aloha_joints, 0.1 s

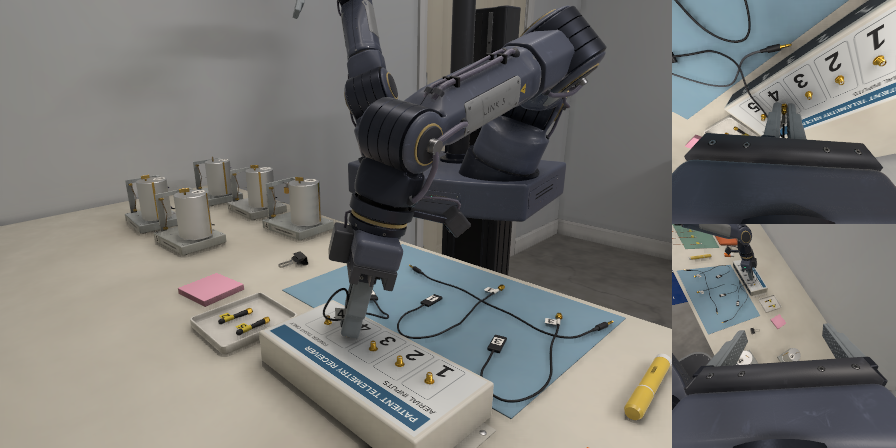R joints -20 -24 -8 106 0 52 121, 388 -205 471, 68 43 -59, 71 -58 40, 110. L joints 18 69 33 44 -43 64 -41, 698 234 57, 17 -19 -97, 75 67 0, 8. Torso joints 520. Camera 1085 553 346, -72 -62 -32, -65 76 -4
[0.311, 1.206, 0.572, 0.769, -0.743, 1.121, -0.711, 0.08, -0.352, -0.415, -0.134, 1.857, 0.008, 0.909, 2.118, 1.00, 0.520]

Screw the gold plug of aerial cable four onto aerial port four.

[0.311, 1.210, 0.576, 0.763, -0.742, 1.127, -0.731, 0.21, -0.352, -0.415, -0.135, 1.856, 0.008, 0.909, 2.118, 1.00, 0.520]
